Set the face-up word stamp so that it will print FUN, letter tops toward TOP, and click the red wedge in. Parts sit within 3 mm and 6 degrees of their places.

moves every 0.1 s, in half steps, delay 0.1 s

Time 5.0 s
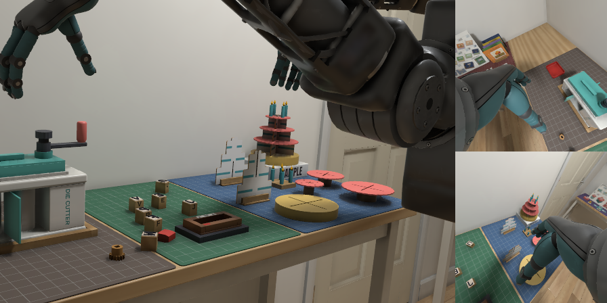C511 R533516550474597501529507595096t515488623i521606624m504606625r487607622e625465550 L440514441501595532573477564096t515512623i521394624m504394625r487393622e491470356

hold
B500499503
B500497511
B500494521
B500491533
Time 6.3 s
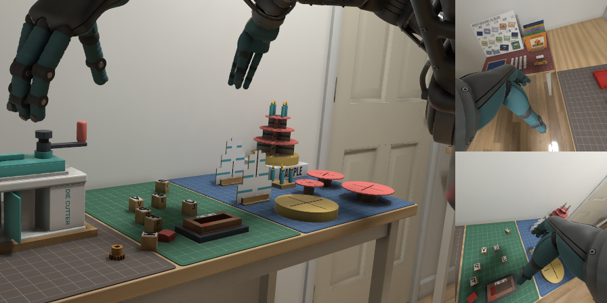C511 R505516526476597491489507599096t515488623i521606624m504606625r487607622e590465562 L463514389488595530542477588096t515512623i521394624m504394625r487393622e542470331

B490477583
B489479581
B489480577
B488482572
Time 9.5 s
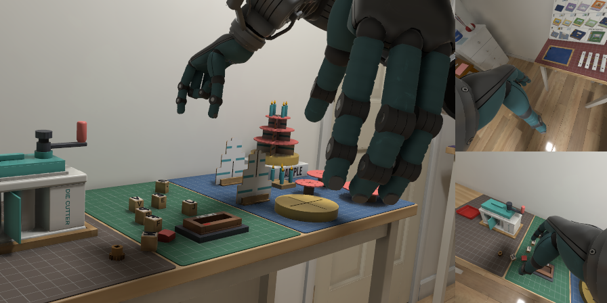C511 R489531482483595473425505566044t515504625i515584625m506543574r490540567e554475562 L521514340476595521497477597096t515512623i521394624m504394625r487393622e618470325

R460600511489448512500t500508499i500497500e509564556
R460602511489448512500t500504500i500493499r500500499
R460602511488450510500t501520499i502476496m500500498r500500497
R460602511486450509500t500505500i500495500m501500500r500500499
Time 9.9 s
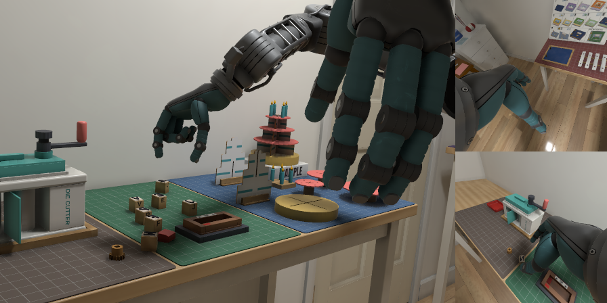C511 R481552484489591460406503534032t515512625i516574625m506543574r490540566e555488572 L521514340476595521497477597096t515512623i521394624m504394625r487393622e618470325

R460600511486452509500t499501500i499507501m500500501r500500501
R460598511487454506500t499494500e495546508
R468584509489464505500r500500501
R477560505492476505500
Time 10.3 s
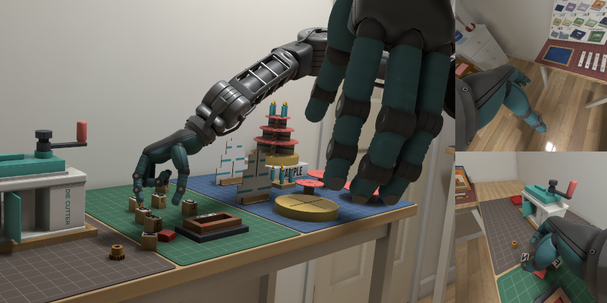C511 R475570485499587451400502505033t515514624i515580626m506543575r490540566e555497574 L521514340476595521497477597096t515512623i521394624m504394625r487393622e618470325

R489536502
R496514500498496501500 L502500499
hold
R498498501
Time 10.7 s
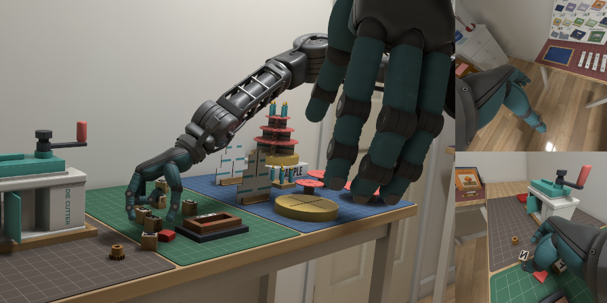C511 R473576485502586448400500496034t515513624i515581626m506543575r490540566e554501573 L521514340476595521497477597096t515512623i521394624m504394625r487393622e618470325

hold
hold
R501508494t500506500i500495500
R503518486502500499500
R505526482i500495500
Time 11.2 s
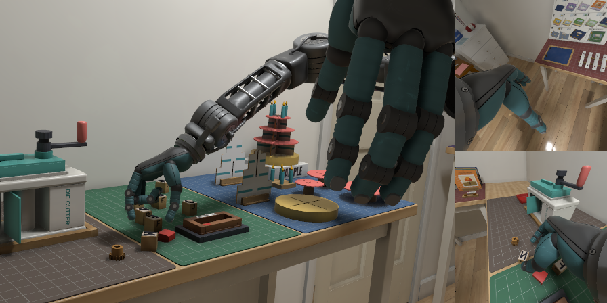C511 R473577485502586448400500496031t515515624i515579626m506543575r490540566e553502572 L521514340476595521497477597096t515512623i521394624m504394625r487393622e618470325

R504528483t500504500i500494500
R501528490t500504500i500494500
R501522494i500494500
R501512497t500504500i500493500
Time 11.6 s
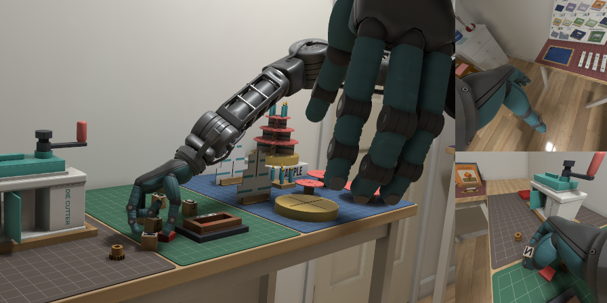C511 R474583482502586449400500496022t515521624i515572626m506543575r490540566e551506571 L521514340476595521497477597096t515512623i521394624m504394625r487393622e618470325

Rt500504500i500493500
Rt500504500i500493500
Rt500504500i500493500
Rt500502500i500497500
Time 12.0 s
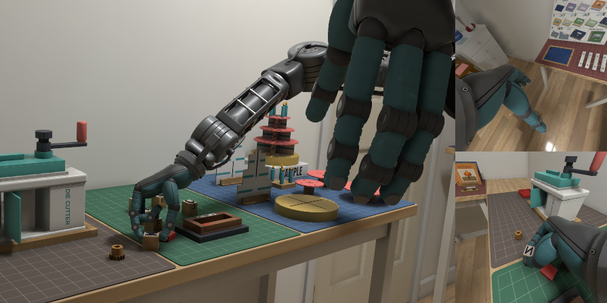C511 R474584482502586449400500496015t515524625i515565626m506543575r490540566e551506571 L521514340476595521497477597096t515512623i521394624m504394625r487393622e618470325

Rt500505499i501493498m500500499r500500499
Rt501511497i502489496m500500497r500500497
Rt501515496i502485495
R498500501t501516496m500500497r500500497
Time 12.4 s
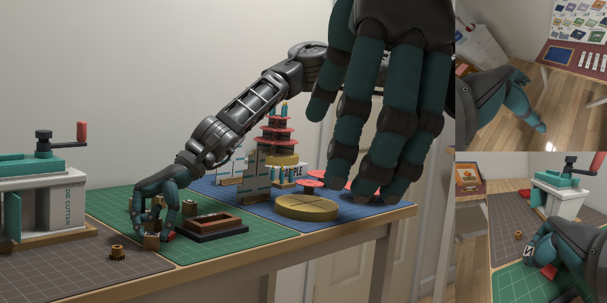C511 R474584482502586449400500496013t515525624i515563625m506544573r490540565e551506571 L521514340476595521497477597096t515512623i521394624m504394625r487393622e618470325

Rt501516496m500500497r500500497
Rm500500497
Ri502485495m500500497r500500497
R500490500
R501476502500502500500m500500497r500501497
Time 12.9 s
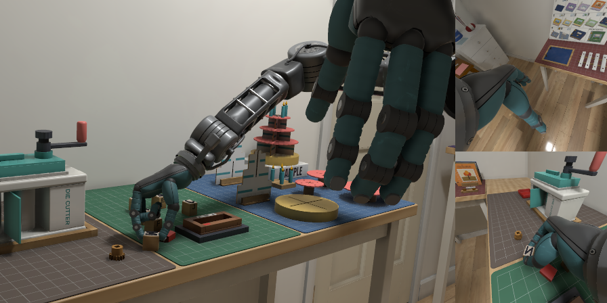C511 R474584482502586449400500496013t515525624i515563625m506544569r490540561e551506571 L521514340476595521497477597096t515512623i521394624m504394625r487393622e618470325

R512462511500510500500
R529452527499526498500e532486536
R545456545501542497500m500500497r500501498
R557472557502552499500
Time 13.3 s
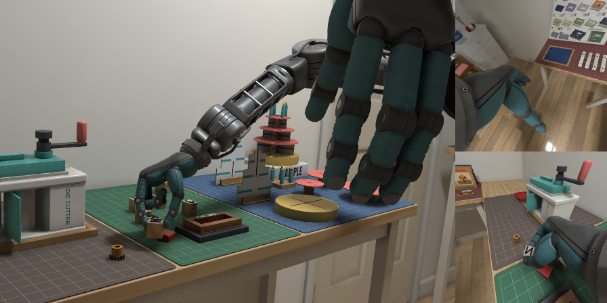C511 R477575485496586449400501509013t515525624i515563625m506544566r490541558e557503577 L521514340476595521497477597096t515512623i521394624m504394625r487393622e618470325

R563492562500558500500
R563500562500560500500m500501498r500501499
R562502561500560500500
R561502559502558499500
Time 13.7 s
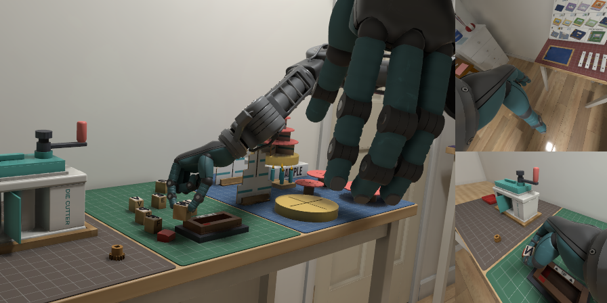C511 R489573498475586455413500549013t515525624i515563625m506544563r490542556e566507585 L521514340476595522497477597096t515512623i521394624m504394625r487393622e618471325

R552504550502548499500
R537510536502534499500
R520512521502520499500
hold
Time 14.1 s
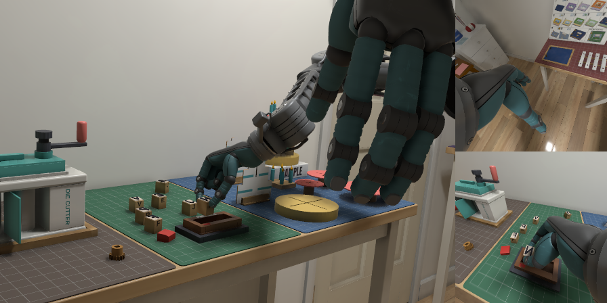C511 R498573508463586465432500573013t515525624i515563625m506545563r490543556e568509587 L521514340476595521497477597096t515512623i521394624m504394625r487393622e618470325

R503502501
hold
R500500500500500500500
hold
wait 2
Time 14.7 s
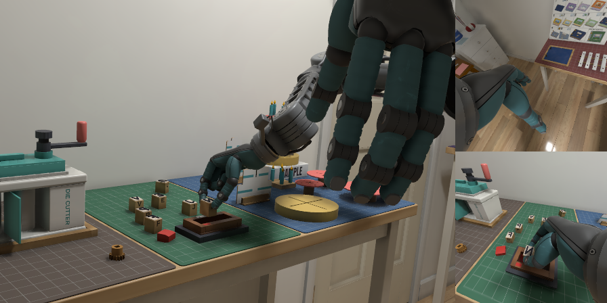C511 R499574509462586466433500574013t515525624i515563625m506545563r490543556e568509587 L521514340476595521497477597096t515512623i521394624m504394625r487393622e618470325

R499506498499502498500e495494496
R499510498
R497512499
R500514500
R500516500
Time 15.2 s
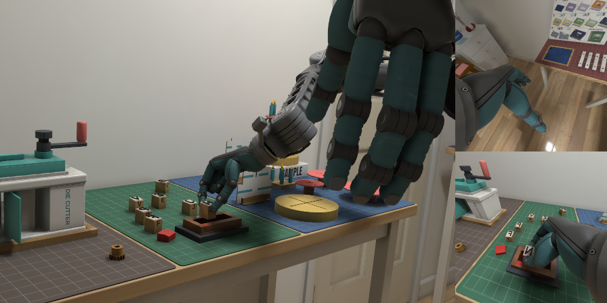C511 R498576508462586466434501575013t515525624i515563625m506545563r490543556e566509586 L521514340476595521497477597096t515512623i521394624m504394625r487393622e618471325

R500516500
R498516501
R500514500
hold
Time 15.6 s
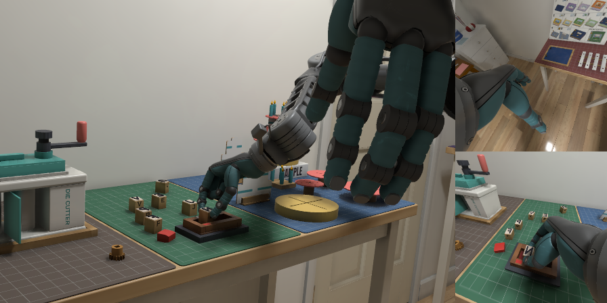C511 R498579509462586466434501575013t515525624i515563625m506545563r490543556e566510585 L521514340476595521497477597096t515512623i521394624m504394625r487393622e618471325

hold
R500500500
hold
Rt502512497i502489497
Rt501504499i501496499
R500500500498500501500t500499500i500501500
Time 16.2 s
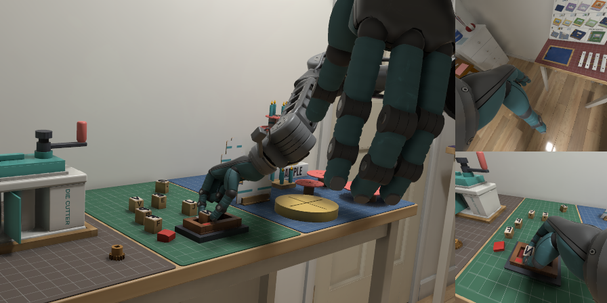C511 R498580508462586466434501575014t515525624i515563626m506545563r490543556e566511585 L521514340476595521497477597096t515512623i521394624m504394625r487393622e618471325

Rt500497500i500503500
Rt500495500i500505500
Rt500485500i500518499m500499505r500498504
R500496500t500488500i500516500m500499506r500499505
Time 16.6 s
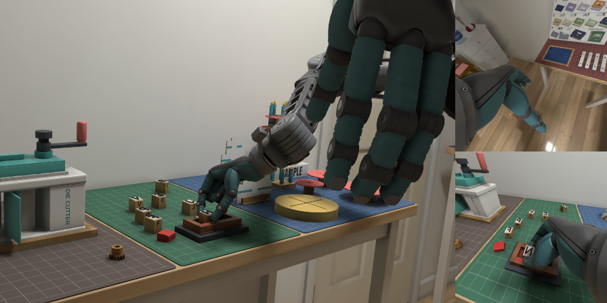C511 R498580508462586465434501575020t515521624i515567626m506545563r490543556e566511585 L521514340476595521497477597096t515512623i521394624m504394625r487393622e618471325

R500480500t500493500i500511500m500500506r500500507
R496464505503500498500m500500506r500499506
R481464533511492491500t500501500m500500506r500499505
R463474566519484481500t500501500
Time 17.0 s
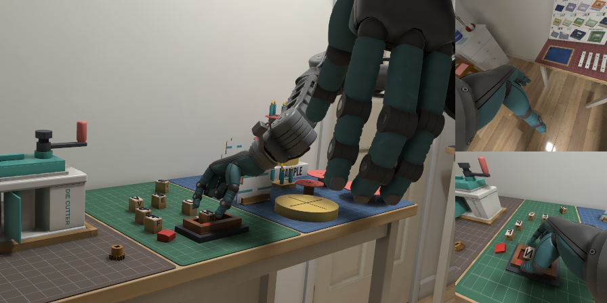C511 R498575509463587467433500574036t515512624i515581626m506544571r490541564e568508587 L521514340476595521497477597096t515512623i521394624m504394625r487393622e618471325

R453484591525480475500
R448490598527476476500e525478513
R444496599530474476500
R444498599533474477500
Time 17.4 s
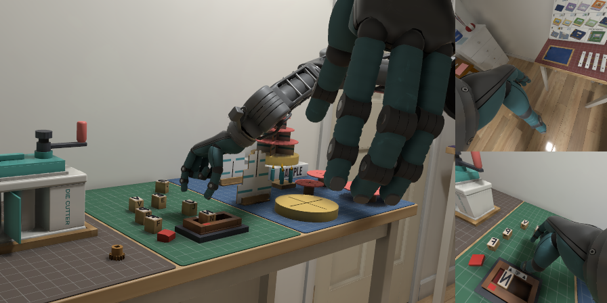C511 R489573528483596479423500563035t515512624i515581626m506544574r490540566e574504590 L521514340476595521497477597096t515512623i521394624m504394625r487393622e618470325

R447500600533476477500
R448500598534476479500
R448500598536476482500
R447500597539474483500
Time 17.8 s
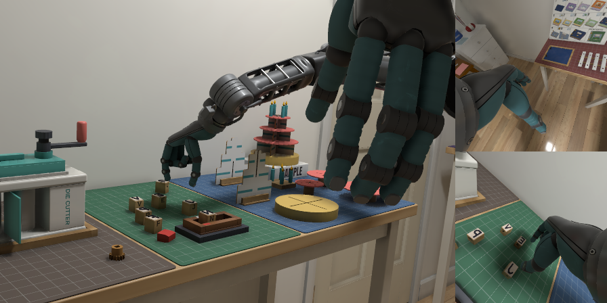C511 R478573550501600501413501549035t515512624i515581626m506544574r490541566e571502589 L521514340476595521497477597096t515512623i521394624m504394625r487393622e618470325

R449502596538474486500e474488481
R453506591536476487500
R465514569527484490500
R479520542517490494500
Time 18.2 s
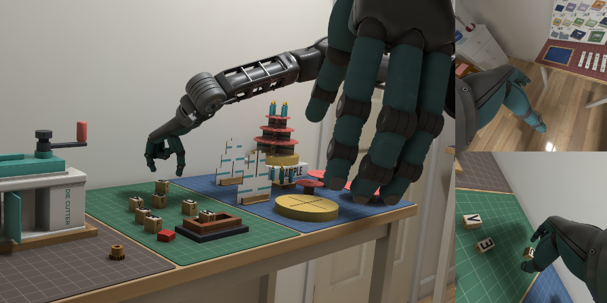C511 R468573571510596528406500533035t515512624i515581626m506544574r490541566e566501585 L521514340476595521497477597096t515512623i521394624m504394625r487393622e618470325

R491516520509494499500
hold
hold
hold
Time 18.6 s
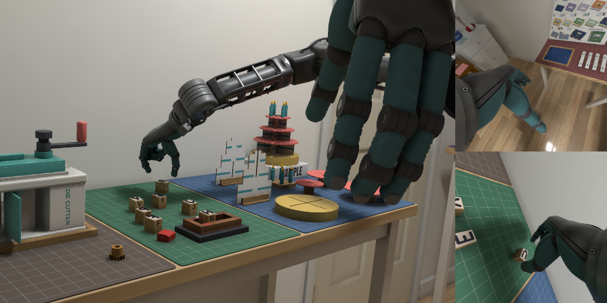C511 R467576575510594533405500530035t515512624i515581626m506544574r490541566e566502585 L521514340476595521497477597096t515512623i521394624m504394625r487393622e618470325

hold
hold
R502508503t500505500i500495500
R504518510499500498500
R505528511i500495500
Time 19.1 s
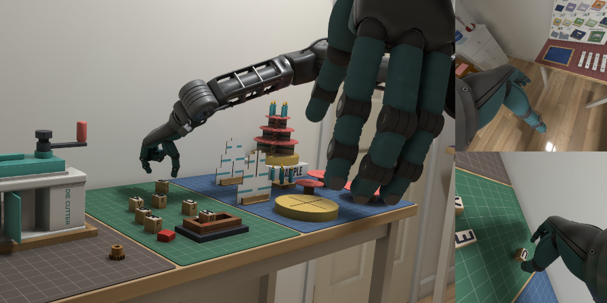C511 R467578575510594533405500530030t515516624i515578626m506544574r490541566e566502585 L521514340476595521497477597096t515512623i521394624m504394625r487393622e618470325

R504530510t500504500i500495500
R503526505t500504500i500494500
R502520503i500494500
R499512503502498499500t500504500i500494500
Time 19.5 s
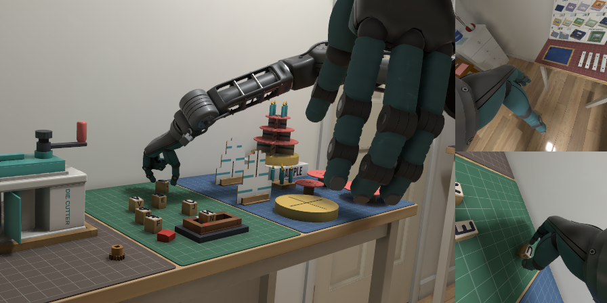C511 R468582577510594532405500530024t515519624i515572626m506544574r490541566e566504585 L521514340476595521497477597096t515512623i521394624m504394625r487393622e618470325

Rt500504500i500494500
R500500500500500500500t500504500i500494500
Rt500504500i500494500
Rt500504500i500494500
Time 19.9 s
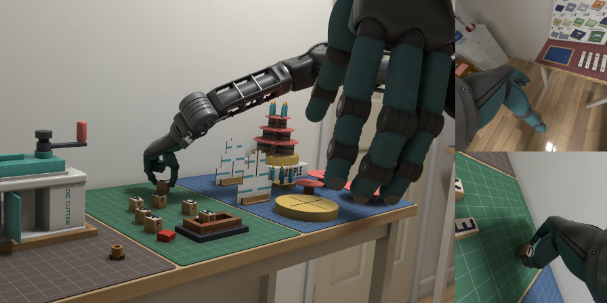C511 R468584577511594533404501529016t515524624i515565626m506544574r490541566e565504585 L521514340476595521497477597096t515512623i521394624m504394625r487393622e618470325

R499496498t500501500i500497499
R501482497t500506499i501493498m500500499
R502464496500506500500t501512497i502488496m500500497r500500497
R508454486500526500500t501516496i502486496
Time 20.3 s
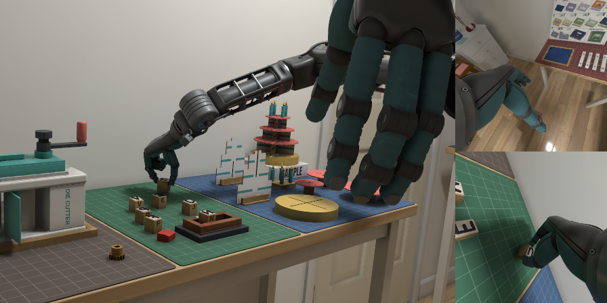C511 R468580577511594533405501531014t515524625i516563626m506544573r490541565e566503585 L521514340476595521497477597096t515512623i521394624m504394625r487393622e618470325

R512454471500548500500m500500497r500500497
R518470461500562500500t501515496i502485495m500500497r500500497
R519484459500566500500m500500497
R521494461501566497500m500500497r500500497e452492450
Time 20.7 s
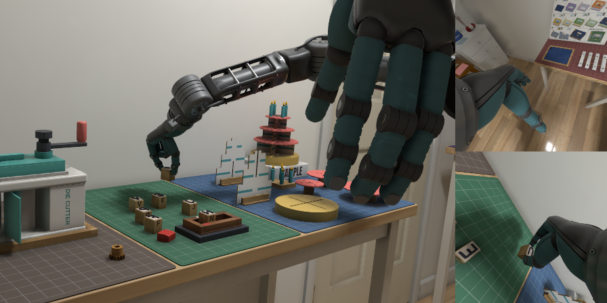C511 R472573570522594526424500565013t515525624i515563625m507544569r490541561e559501579 L521514340476595521497477597096t515512623i521394624m504394625r487393622e618470325

R521498461501566497500
R521500461502566499500m500500497r500501497
R523502462500566500500
R524500463500566500500
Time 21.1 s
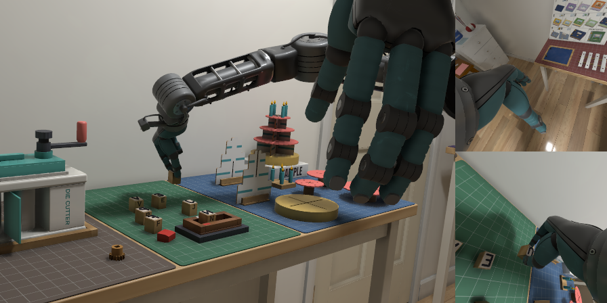C511 R476573561532594513463500593013t515525624i515563625m507544566r490541558e550501569 L521514340476595521497477597096t515512623i521394624m504394625r487393622e618470325

R523500465499566498500m500500497r500501498
R522500463499566498500
R523502462502566499500e477506460
R524502463502566499500e479490459
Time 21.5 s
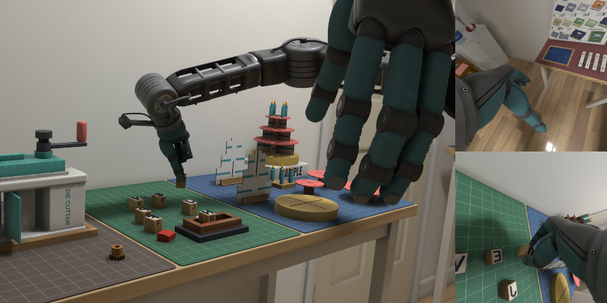C511 R482573553534594496511500599013t515525624i515563625m507544563r490542556e544504560 L521514340476595521497477597096t515512623i521394624m504394625r487393622e618470325

R524498463500566500500e483492468
R523498465500566500500e489502479
R524500463499566498500e495508489
R527500464499566498500e498500497
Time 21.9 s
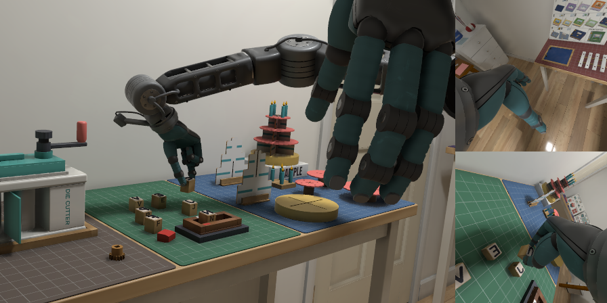C511 R486573544529594481555500583013t515525624i515563625m507544563r490542556e542504556 L521514340476595521497477597096t515512623i521394624m504394625r487393622e618470325

R526500462500566500500e503502508
R526498462500566500500e507504519
R526500462499566498500e515506528
R527500464499568498500
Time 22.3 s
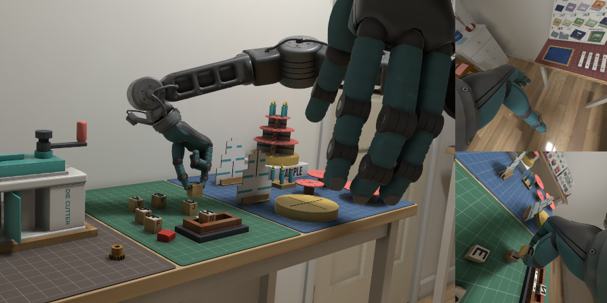C511 R491573536517594470587499549013t515525624i515563625m507544563r490542556e544504559 L521514340476595521497477597096t515512623i521394624m504394625r487393622e618470325

R526500462500568500500
R528500461500566500500
R527498460500566500500
R528498461500566500500
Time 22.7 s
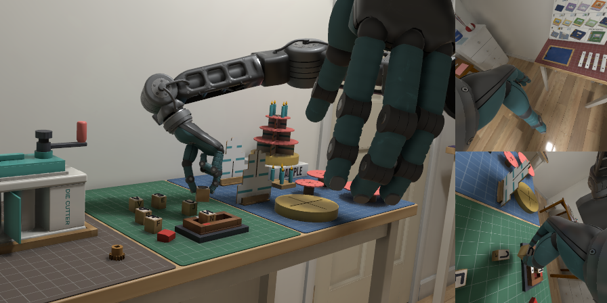C511 R496573527501594467600499502013t515525624i515563625m507544563r490542556e550505569 L521514340476595521497477597096t515512623i521394624m504394625r487393622e618470325

R527498460500568500500
R527500460498568501500
R527500460497566499500
R525500461498564501500
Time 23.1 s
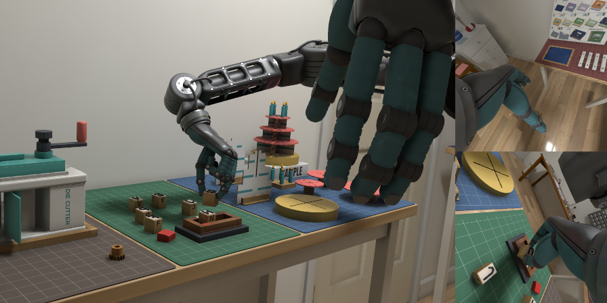C511 R502573519486594470590499455013t515525624i515563625m507544563r490542556e560505580 L521514340476595521497477597096t515512623i521394624m504394625r487393622e618470325

R523502462500562500500
R519504469500548500500
R513508480498532501500
R506506491498516501500
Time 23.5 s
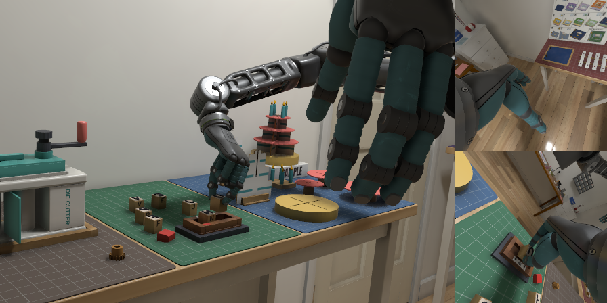C511 R505573513477594477570500429013t515525624i515563625m507544563r490542556e567505586 L521514340476595521497477597096t515512623i521394624m504394625r487393622e618470325

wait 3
R500500500500500500500
hold
hold
R496506498
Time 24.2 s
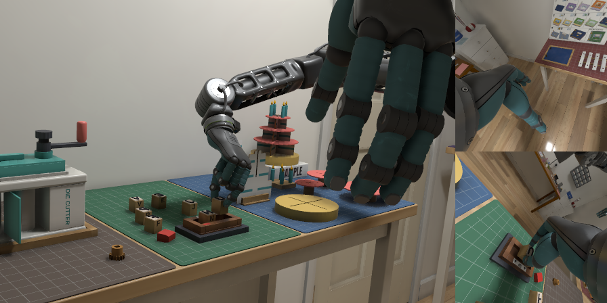C511 R505574512475594477567499425013t515525624i515563625m507544563r490542556e569505587 L521514340476595521497477597096t515512623i521394624m504394625r487393622e618470325

R495512496
R495514496501500502500
R497512499
R500514500
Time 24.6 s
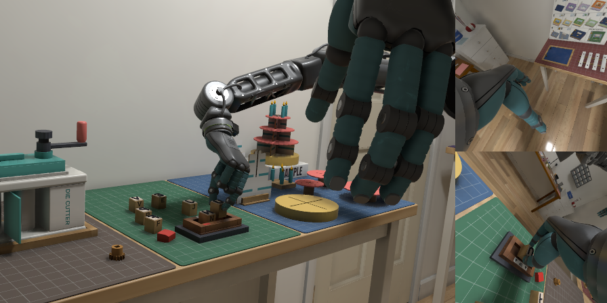C511 R504576512475594478567500425013t515525624i515563625m507544563r490542556e568506586 L521514340476595521497477597096t515512623i521394624m504394625r487393622e618470325

R499516498
R495516496
R494514494
R495508496
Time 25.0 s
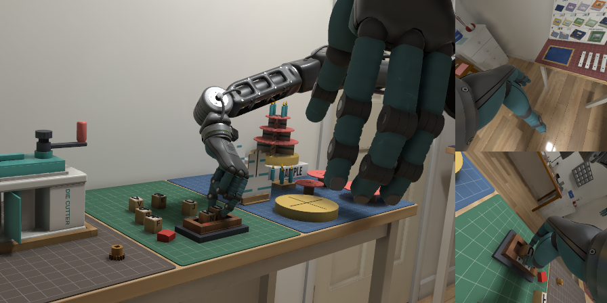C511 R504579511475594478567500425013t515525624i515563625m507544563r490542556e566507586 L521514340476595521497477597096t515512623i521394624m504394625r487393622e618470325

hold
R500500500
hold
Rt500511498i502489497m500501500r500501500
Rt500504499i501496499m500501500r500501500
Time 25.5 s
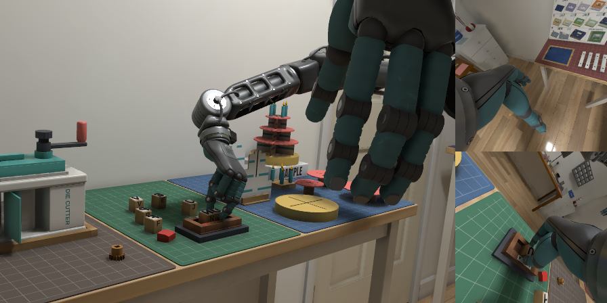C511 R504580511474594478567500425013t515525624i515563625m507544563r490542556e566507585 L521514340476595521497477597096t515512623i521394624m504394625r487393622e618470325

Rt500499500i500501500m500499500r500499500
Rt500497500i499503500m500499500r500499500
Rt500495500i499505500
Rt500485500i500519500m500501504r500499504
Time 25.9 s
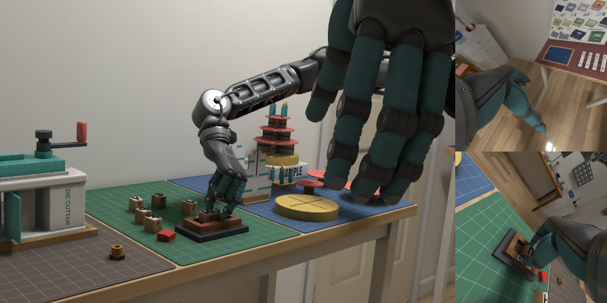C511 R504580511475594478567500425017t515523624i515565626m507544563r490542556e566507585 L521514340476595521497477597096t515512623i521394624m504394625r487393622e618470325

R500498500t500488500i500516500m500499504r500498506
R500484500t500494500i500511500m500500506r500499508
R496470500m499500506r500499506
R475466497500496500500m499500506r500500504
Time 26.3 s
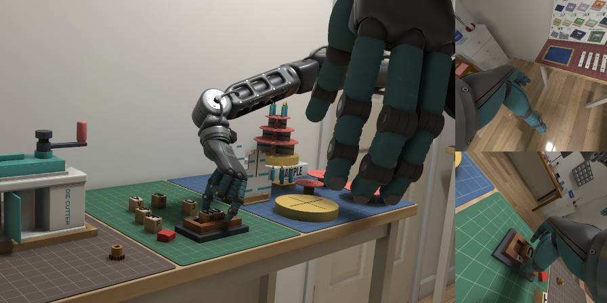C511 R504578511474594478567500426036t515512624i515581626m507544568r490540563e566506586 L521514340476595521497477597096t515512623i521394624m504394625r487393622e618470325

R449472494499492498500m500500505e460486466
R422482488499490498500r500500501
R407492487500488500500
R406504486500486500500
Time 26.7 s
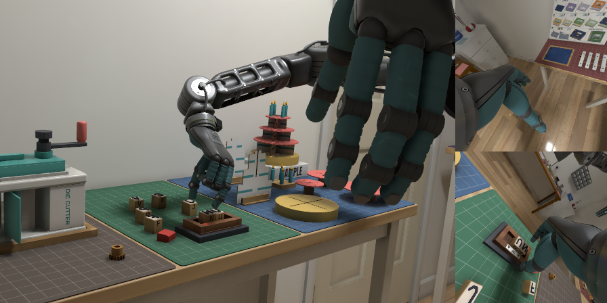C511 R494573510476594476570500429035t515513624i515581626m506544574r490540566e559504579 L521514340476595521497477597096t515512623i521394624m504394625r487393622e618470325

R414508488500486500500 L500500500
R435514491501490502500
R460516497501496502500
R484514501
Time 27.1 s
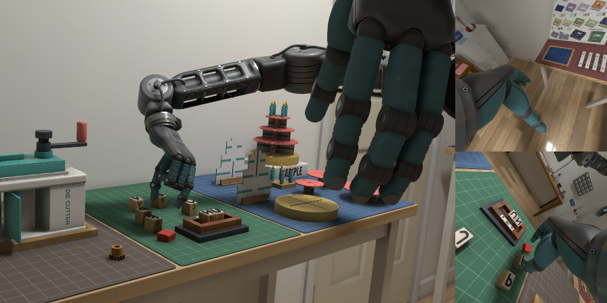C511 R477574507479594474577499436035t515513624i515581626m507544574r490540566e546508563 L521514340476595521497477597096t515512623i521394624m504394625r487393622e618470325

R496506500
hold
hold
hold
R492514495t500505500i500495500
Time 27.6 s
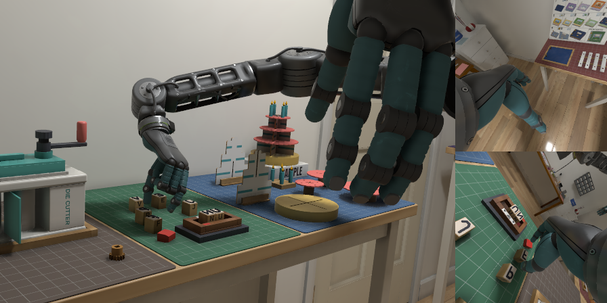C511 R474576507479594474577500436035t515513624i515581626m507544574r490540566e544510560 L521514340476595521497477597096t515512623i521394624m504394625r487393622e618470325

R486530490
R489536486501498502500
R494532490t500504500i500494500
R496520498t500504500i500493500
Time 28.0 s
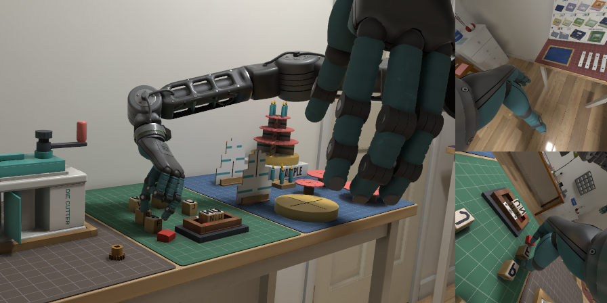C511 R472581505478594474577500436028t515517624i515577626m507544574r490540566e542512557 L521514340476595521497477597096t515512623i521394624m504394625r487393622e618470325

Ri500493500
Rt499504500i500493500
Rt499504500i500493500
Rt500504500i501493500
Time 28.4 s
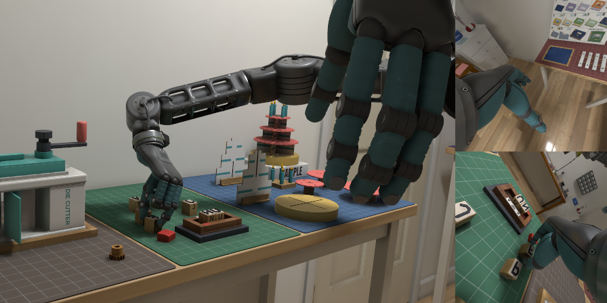C511 R472583505478594474577501436020t515521624i515568626m507544574r490540566e542514556 L521514340476595521497477597096t515512623i521394624m504394625r487393622e618470325

Rt500505500i500493500
Rt501505500i501493500
R500492500t501505499i501493498
R500476500t501510498i502488496m500500497r500500498
